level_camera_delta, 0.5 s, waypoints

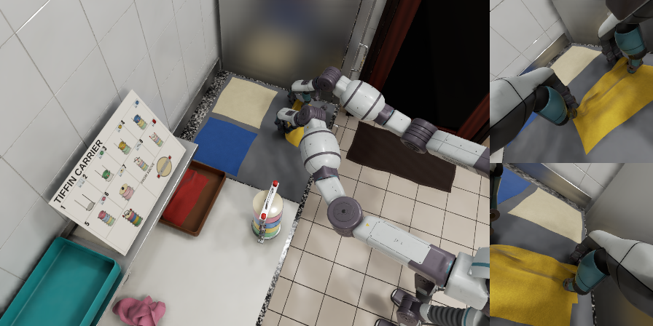R 263 1499 1235, 0 100 -1, -80 0 59, 32, tips 21 29 154, 29 84 155, 6 80 154. L 189 1469 1057, -3 100 1, 75 3 -66, 0, tips 22 -48 152, 31 -62 155, 7 -60 153. Base. Camera 1519, 0 86 51, 100 0 0

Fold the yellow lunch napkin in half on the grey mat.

R495505504500500499480t500511500i500487499m500490500 L500500500t502480492i497515493m500504498 B500500500
